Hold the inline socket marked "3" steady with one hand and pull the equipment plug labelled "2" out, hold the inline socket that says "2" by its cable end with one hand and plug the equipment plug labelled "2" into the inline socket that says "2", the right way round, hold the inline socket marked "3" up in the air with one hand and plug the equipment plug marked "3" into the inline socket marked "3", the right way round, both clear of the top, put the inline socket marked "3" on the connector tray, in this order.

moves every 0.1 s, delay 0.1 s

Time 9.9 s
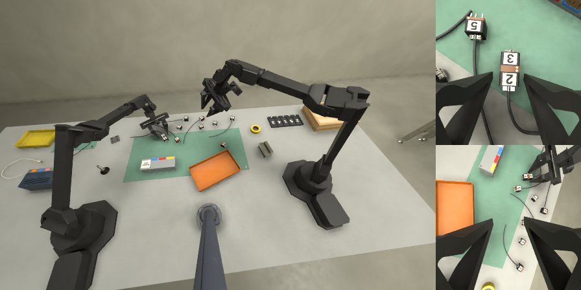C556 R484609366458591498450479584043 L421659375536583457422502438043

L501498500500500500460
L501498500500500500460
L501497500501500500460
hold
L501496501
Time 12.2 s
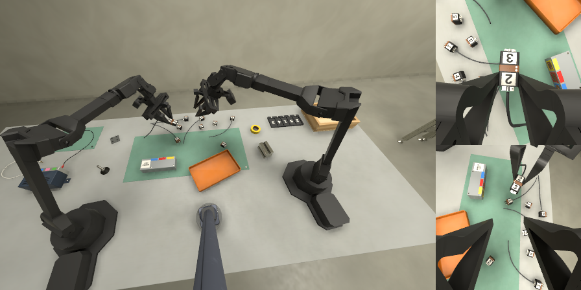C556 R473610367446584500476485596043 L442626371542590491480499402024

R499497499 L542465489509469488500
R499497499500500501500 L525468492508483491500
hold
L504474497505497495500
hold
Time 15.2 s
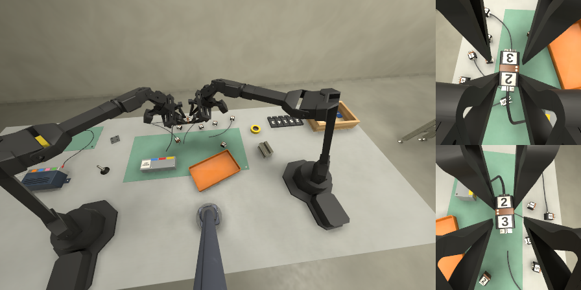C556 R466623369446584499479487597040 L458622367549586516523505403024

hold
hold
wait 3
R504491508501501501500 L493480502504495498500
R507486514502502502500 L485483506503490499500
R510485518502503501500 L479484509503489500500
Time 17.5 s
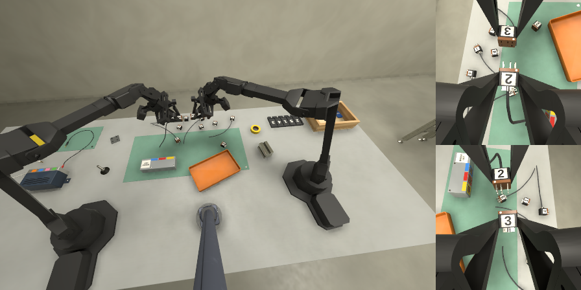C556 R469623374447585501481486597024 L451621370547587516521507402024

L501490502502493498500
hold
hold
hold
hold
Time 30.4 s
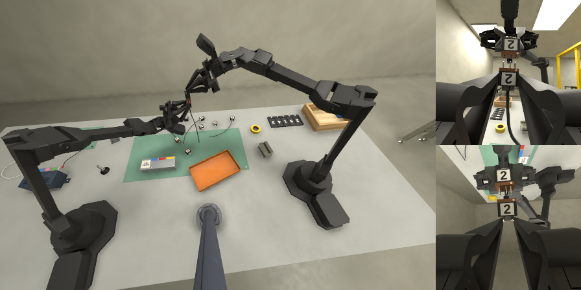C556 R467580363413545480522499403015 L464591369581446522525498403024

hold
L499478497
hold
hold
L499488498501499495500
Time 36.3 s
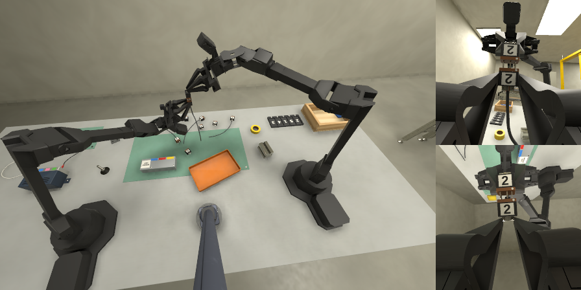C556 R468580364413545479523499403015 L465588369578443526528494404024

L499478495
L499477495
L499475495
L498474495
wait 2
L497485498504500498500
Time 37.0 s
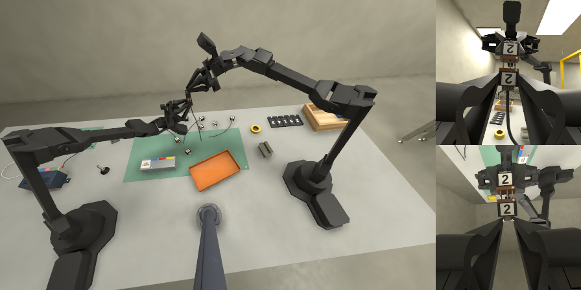C556 R468580364413545479523499403015 L465589369578443526528493404024

L497493500503500499500
L495488499504500498500
L494480497
L495478497504500497500
L496476496
L496475496
L496473496
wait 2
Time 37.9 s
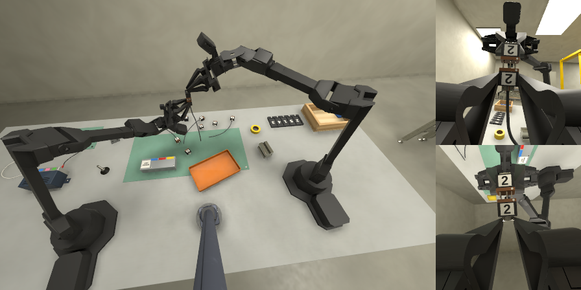C556 R468580364413545479523499403015 L465589369578443526527494404024

hold
L498485496504500498500
L500493497503500498500
L500488496
L499480495504500497500
L499478495
L499477495
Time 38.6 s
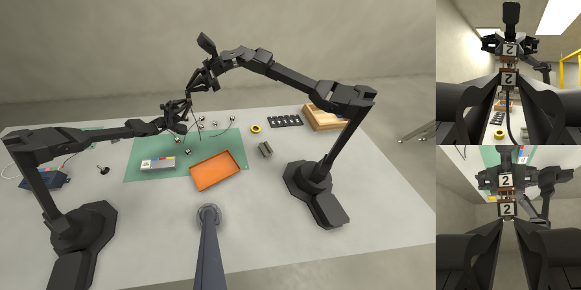C556 R468580364413545479523499403015 L465588369578443526527494404024

L499476495
L499474495
hold
hold
L497473494505501497500
hold
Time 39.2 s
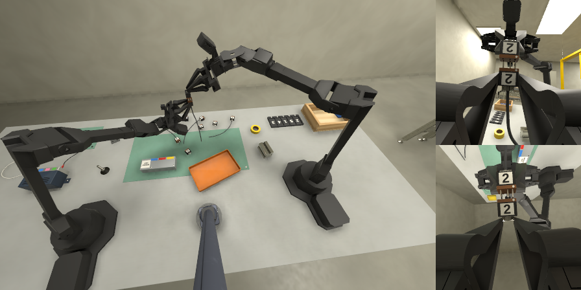C556 R468580364413545479523499403015 L466589369578444526527493404024

hold
L497486498504500498500
L497495501503499498500
L495488501
L495480499504499497500
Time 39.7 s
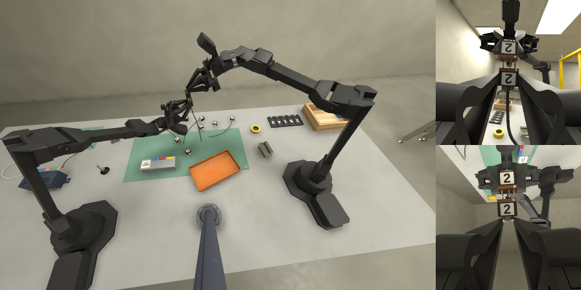C556 R468580364413545479523499403015 L466589369579444525527494404024

L495476499504499497500
L495475498
L495473498
L495471497
hold
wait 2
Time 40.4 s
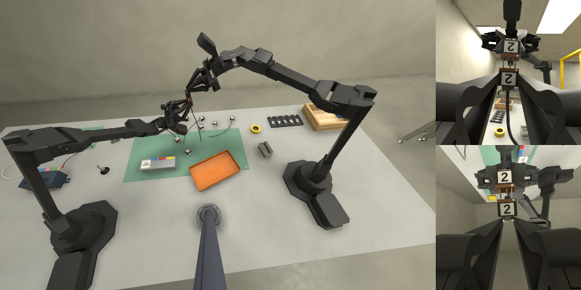C556 R468580364413545479523499403015 L466589370579445526527493404024

L494467495506500495500
L493465494506500494500
L493464494
L492465494506500494500
L493465494
L493465494507500494500
L494465494
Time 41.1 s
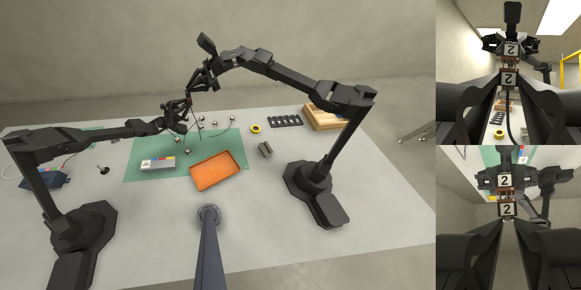C556 R468580364413545479523499403015 L465588370578443526527493404024

L494464494
R501492499
R501492499501499501500
hold
hold
R501497500501500500500 L492458493508499494500
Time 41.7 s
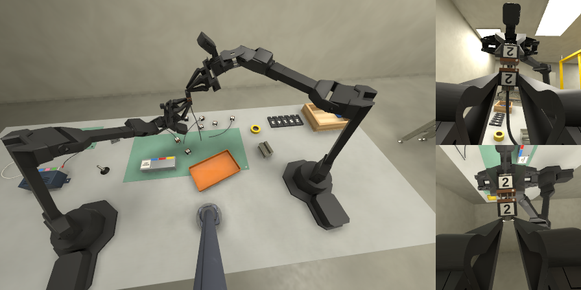C556 R468580364413545479523499403015 L465588369578443526527494404024

R501503501501500499500 L490451491509498493500
R501509502500500497500 L488443490510498491500
R500516503500500496500 L487436488511498490500
R500521504499500495500 L486432487512498490500
R500526504499500494500 L485428486513498489500
R499530504499499493500 L483424485
R499533504499499492500 L482420484514498488500
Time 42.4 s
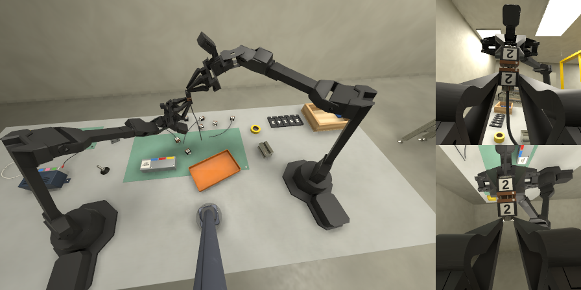C556 R468580364413545479523499403015 L465587370577442526527494404024

R499534504 L481418483
R498534504498499492500 L481416482
L481415482
R498534504 L481414482515499487500
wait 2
R498534503 L480414481
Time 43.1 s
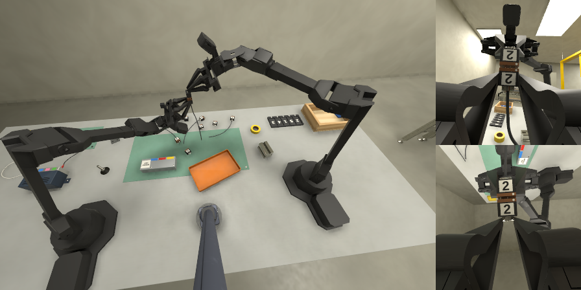C556 R468580364414545479523499403015 L465587370577442526527493404024

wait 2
R498535502 L480415480
R498536502499499491500 L479413480515498488500
R498538503 L478412479
R498539503498499491500 L477411479
R497538502498499491500 L477410478516499488500
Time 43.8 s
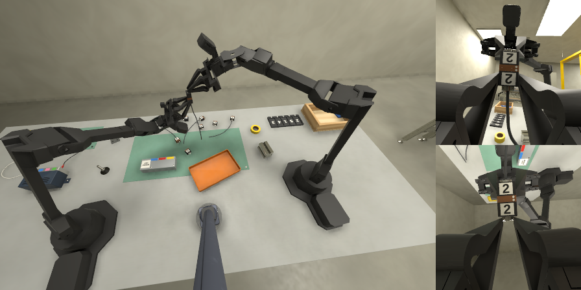C556 R468581364414546479523499403015 L465587370577442526528493404024

R497538502
R502487498501500503500 L498487497502500498500
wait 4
R504476496502500505500 L498488497502500500500
R506467494503500507500 L499489496502500501500
R507464493
R507465493 L499487496
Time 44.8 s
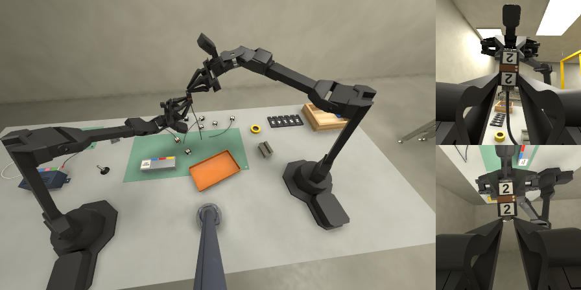C556 R468581365414546479523499403015 L466587370578443526527493404024

R506468494 L497479495503500499500
R506471494503500506500 L494471494505500497500
L494470494
R506472494503500505500 L494470493
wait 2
L494470494505500497519
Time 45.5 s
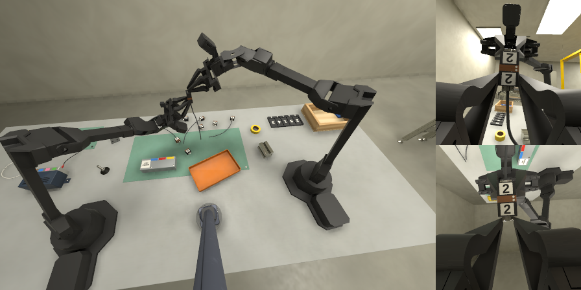C556 R468581365414546479523499403015 L466587370578444526527493404024

hold
hold
hold
hold
hold
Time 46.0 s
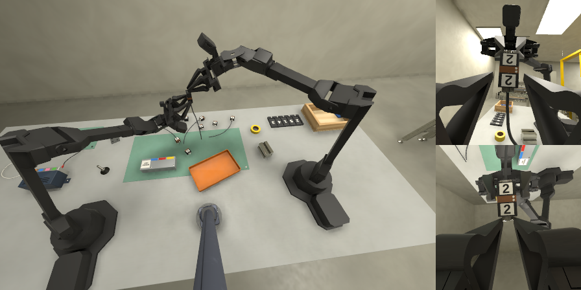C556 R468581365414546479523499403015 L465586370578444526527494404043

L492476493
L488483492
L481492489506499499500
L474501487509499502500
R507477494500502503500 L471507483515499508500
R508484495495506500500 L471510478524500515500
R512491496485512495500 L475511475535502523500
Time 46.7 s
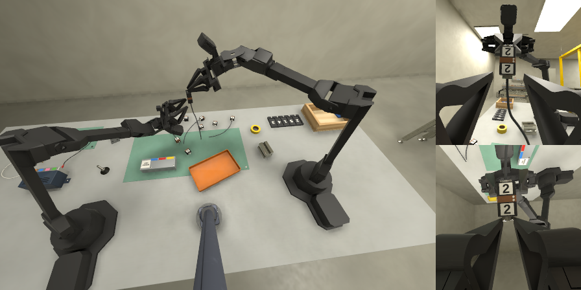C556 R468581365414546479523498403015 L460592368581446524528499404043

R517497496475520490500 L480510474546504529500
R522500496466528487500 L484511475554507533500
R526502496460534484500 L486512477559510533500
R529505496457539484500 L487513479562514533495
R530507497456542484500 L486514481562518531500
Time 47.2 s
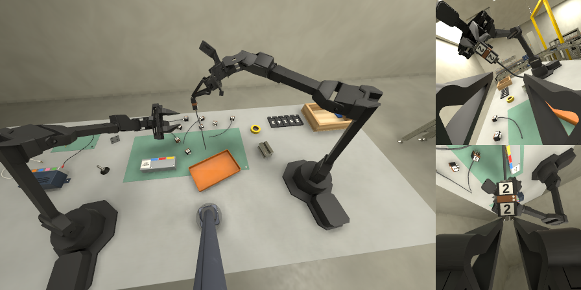C556 R473588365418555484491459409015 L454605360597476496511557418043

R530508497456545484500 L486514482562522530500
R529509497457546485500 L486513482561525528500
R528511497459548486500 L488512483559529526500
R528513497461549487500 L492511485557533525500
R527515498462551489500 L498515488554538524500
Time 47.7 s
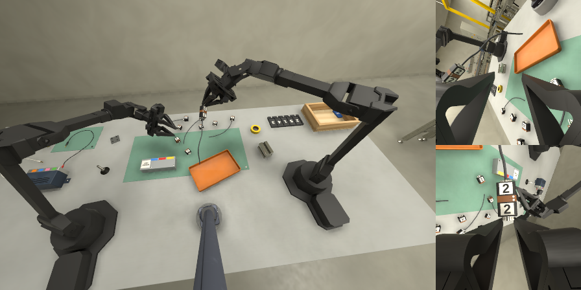C556 R483600365428569492435429475015 L449618352590531468463592485038

R527517499464552490500 L505523490551542523500
R526518500466553490500 L510527492547545522500
R525518500467554491500 L513528494544547522500
R525518500469556492500 L515529496540549522500
R526519500471557492500 L516525497538551523500
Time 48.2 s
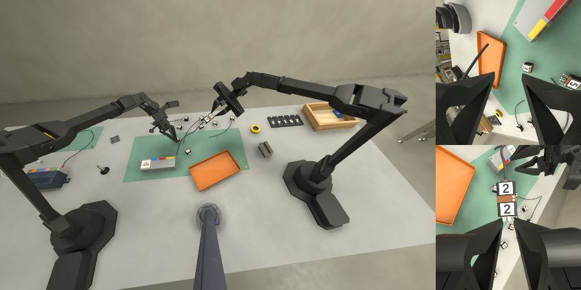C556 R493613366441581500437454562015 L449631347551578463453561564038

R526525499474556492500 L517523498535553523500
R526534498476554492500 L518523500533555524500
R524540497480546493500 L517523500530555525500
R521542498485536496500 L517522499527556527500
R518546499490524498500 L516521498524554528500
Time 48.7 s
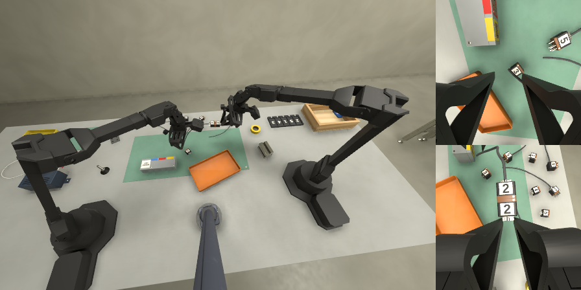C556 R502629366457590506500493600015 L454643346501599486504514599038

R515551499 L515521497521551528500
R514552499 L513518498517543525500
R514550498499503500500 L510513499512534520500
R513543498 L507508499508523514500
R511533499
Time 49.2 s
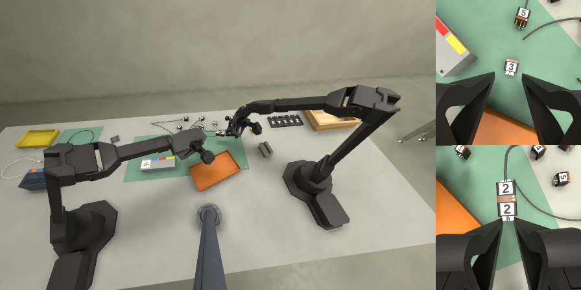C556 R509648365460592507520502598015 L458652344469592522562502578038

R508522499501501500500
hold
L500498501501501501500
hold
hold
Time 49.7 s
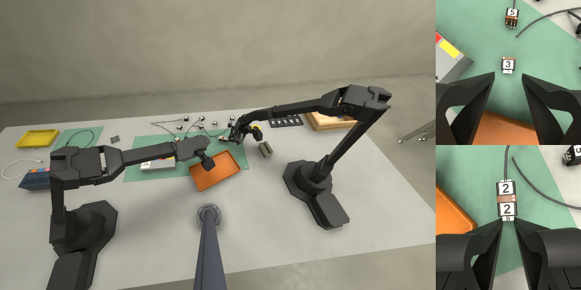C556 R512657364461592507521501598015 L459653344465589529570504571038

R499502499500501500500
R498505497500502500500
R497509494499504501500
R498513492500505501500
R498513493500505501500
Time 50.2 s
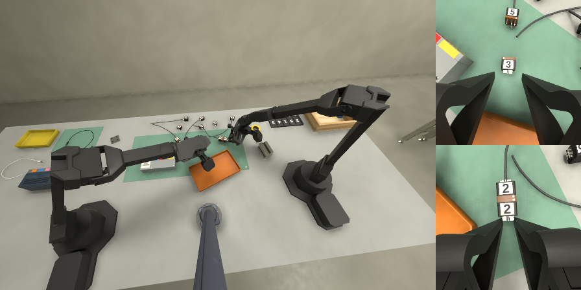C556 R511658364461592508523502597015 L459654344465589529570504571038

R499512494500504500500
hold
R499504498500501500523
hold
hold
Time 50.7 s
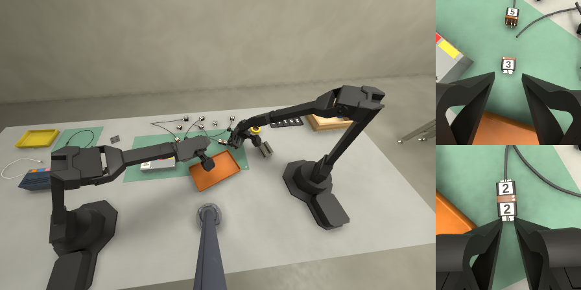C556 R511662362461592509528502596020 L459654344465589529570504571038

hold
hold
hold
R494484502501500502500
R490469505503499504500
R490456508506494503500
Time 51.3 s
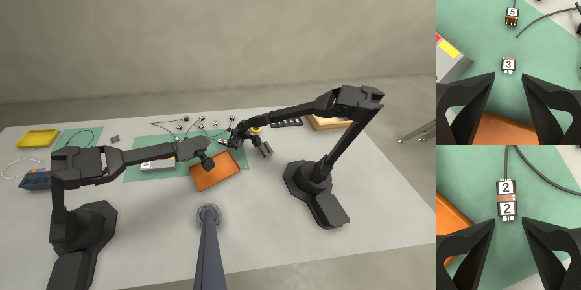C556 R511662362462592509528502596038 L459654344465589529570505571038

R491447511511487503500
R494449514517475500500
R497457518522463496500
R498470522525453492500
R500481524527447489500
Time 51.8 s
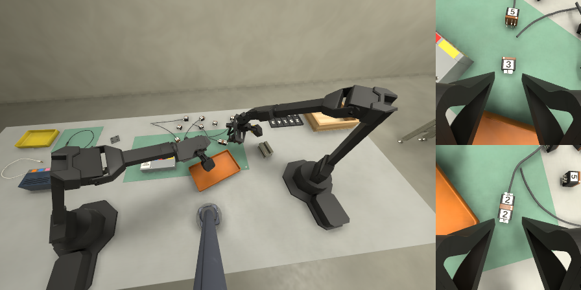C556 R510652364463592511504490599038 L459654344465589529570505571038

R500486525528443487500
R501490525527442486505
R501493525526441484500
R501493526525441483500
R501493527524441482500
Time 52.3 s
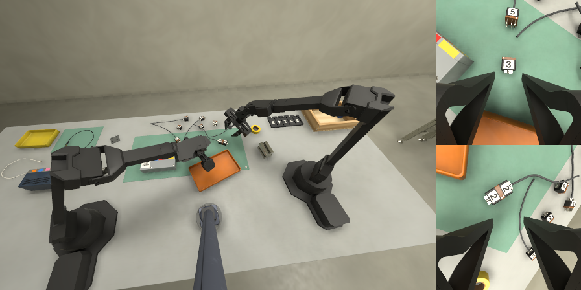C556 R512649373471594518425465556043 L459654344465589529570505571038

R501493527524441481500
R501493527522442479500
R500494527521441478500
R501494527520442477500
R501494527519441476500
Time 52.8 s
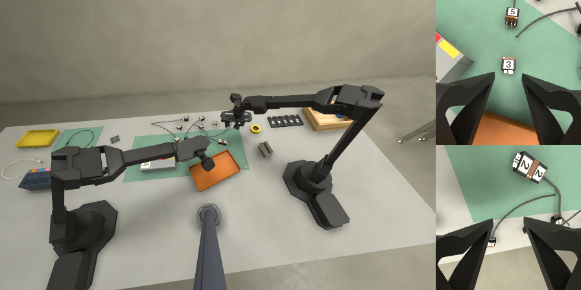C556 R513648382480595526405487471043 L459654344465589529570505571038

R502495527518442475500
R502496527517441474500
R502497527515442473500
R502497527514442472500
R503497526512443470500
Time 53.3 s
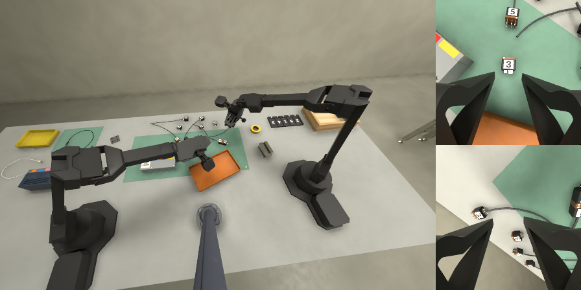C556 R515649390490594534461527412043 L459654344465589529570505571038

R503497526511443469500
R502498526510443468500
R502500526509444467500
R502499527507445466500
R502499527506446465500
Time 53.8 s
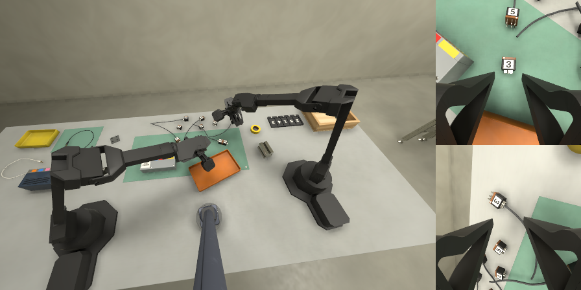C556 R517650399501591542549536421043 L459654344465589529570505571038

R501498526505449466500
R501498524504454468500
R500498520503463474500
R499497517502473481500
hold
